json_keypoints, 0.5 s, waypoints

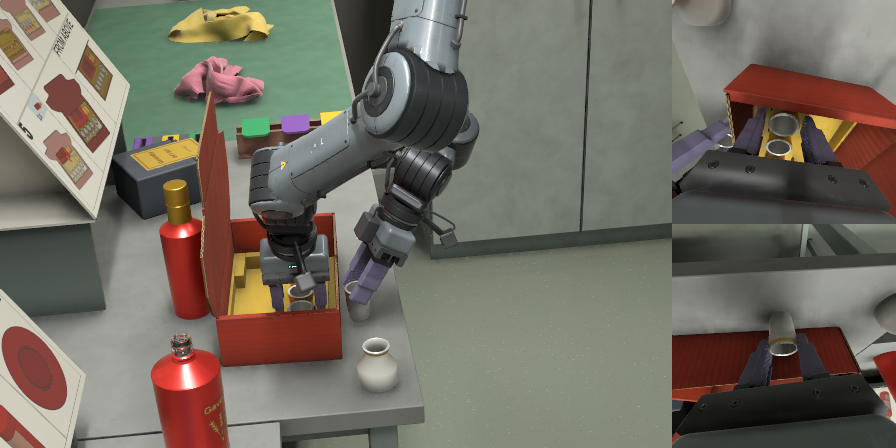R 192 124 54, 51 14 -85, -26 97 0, 37. L 273 188 60, 1 -21 -98, 100 6 0, 50. Base. Camera 109 1569 954, 7 -88 -48, -100 -4 -7
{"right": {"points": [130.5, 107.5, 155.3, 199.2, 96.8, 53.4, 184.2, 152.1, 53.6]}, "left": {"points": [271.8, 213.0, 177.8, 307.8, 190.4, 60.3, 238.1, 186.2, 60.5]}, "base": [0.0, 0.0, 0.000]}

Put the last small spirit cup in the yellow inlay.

{"right": {"points": [127.3, 59.9, 204.2, 184.3, 65.0, 95.5, 156.7, 110.2, 96.1]}, "left": {"points": [265.2, 234.9, 229.4, 307.2, 210.9, 112.6, 227.6, 205.4, 112.3]}, "base": [-0.1, 0.2, 0.000]}
